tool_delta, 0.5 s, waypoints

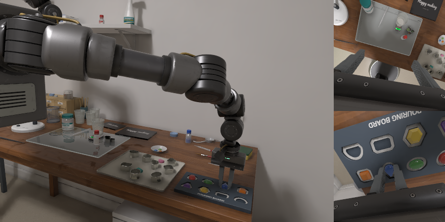R 236 422 734, 0 100 1, -91 0 41, 20. L -467 48 1026, 7 97 25, 96 0 -28, 110. Base. Camera 1209, 1 22 97, 100 -6 0

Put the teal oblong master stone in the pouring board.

R500499496500500501507 L500500500 B500500500
